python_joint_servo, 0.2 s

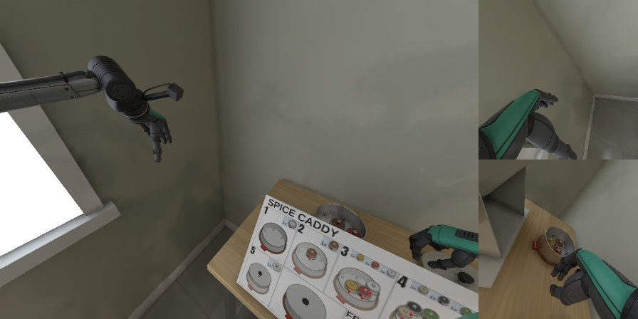R joints -3 129 -66 104 39 40 47, 247 -551 1004, 4 1 -100, 90 44 4, 13, tips 15 33 124, 24 61 126, 6 61 126, -10 41 66, -22 39 59. L joints 114 45 -98 97 78 -73 55, 553 150 1237, 0 0 -100, -100 0 0, 96, tips 15 12 123, 21 -106 124, 4 -106 125, -13 -107 122, -28 -104 102. Torso joints 380. Base. Camera 97 -13 1461, 84 -13 -53, -15 -99 0
right.servo_j([-0.046, 2.250, -1.152, 1.817, 0.677, 0.701, 0.823])
right.gripper.move(0.013)
right.move_thumb(0.015, 0.033, 0.124)
right.move_index(0.024, 0.061, 0.126)
right.move_middle(0.006, 0.061, 0.126)
right.move_ring(-0.010, 0.041, 0.066)
right.move_little(-0.022, 0.039, 0.059)
left.servo_j([1.992, 0.778, -1.717, 1.694, 1.353, -1.281, 0.961])
left.gripper.move(0.096)
left.move_thumb(0.015, 0.012, 0.123)
left.move_index(0.021, -0.106, 0.124)
left.move_middle(0.004, -0.106, 0.125)
left.move_ring(-0.013, -0.107, 0.122)
left.move_little(-0.028, -0.104, 0.102)
torso.move(0.380)
base.move(0.000, 0.000, 0.000)

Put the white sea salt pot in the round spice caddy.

right.servo_j([0.049, 2.227, -1.295, 1.847, 0.783, 0.638, 0.764])
right.move_thumb(0.015, 0.032, 0.124)
right.move_little(-0.021, 0.039, 0.059)
left.servo_j([1.992, 0.778, -1.717, 1.695, 1.352, -1.282, 0.962])
